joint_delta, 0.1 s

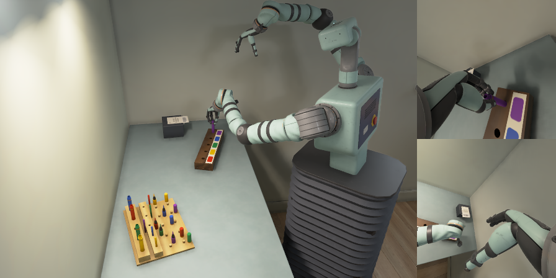R joints 142 40 -89 80 -110 101 -142, 490 20 496, 0 0 -100, 100 0 0, 81, tips 13 -10 103, 18 89 104, 3 90 105. L joints 66 11 -28 60 44 -86 55, 665 36 100, 0 0 -100, -99 14 0, 8, tips 12 -29 104, 20 -49 105, 5 -50 105. Torso joints 239. Base. Camera -313 1270 934, 55 -66 -51, -78 -63 -2

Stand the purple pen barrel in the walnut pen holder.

L495497494491490518496492t500494498i500503499m500503499 B500500500
